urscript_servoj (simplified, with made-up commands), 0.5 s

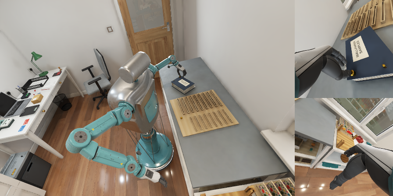R joints 29 121 -63 130 44 -14 60, 322 -467 163, 0 0 -100, 100 0 0, 96, tips 15 -12 123, 21 106 124, 4 106 125. L joints -31 40 65 89 83 -79 -57, 223 636 96, 3 2 -100, -98 20 -3, 25, tips 14 -27 124, 21 -67 126, 4 -68 126. Torso joints 327. Base. Camera 549 -661 1076, -40 61 -68, 91 37 -20
right: servoj([0.5121, 2.1081, -1.0948, 2.2736, 0.7714, -0.2401, 1.0544])
right: rq_move(0)
right: set_thumb([0.015, -0.012, 0.123])
right: set_index([0.021, 0.106, 0.124])
right: set_middle([0.004, 0.106, 0.125])
left: servoj([-0.5381, 0.7021, 1.1350, 1.5587, 1.4475, -1.3808, -1.0027])
left: rq_move(188)
left: set_thumb([0.014, -0.027, 0.124])
left: set_index([0.021, -0.067, 0.126])
left: set_middle([0.004, -0.068, 0.126])
set_torso([0.327])
set_base([0.000, 0.000, 0.0000])

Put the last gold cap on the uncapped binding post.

left: servoj([-0.5558, 0.7132, 1.1747, 1.5920, 1.4606, -1.4117, -0.9679])
left: rq_move(185)
left: set_thumb([0.015, -0.026, 0.125])
set_base([0.000, 0.000, -0.0003])
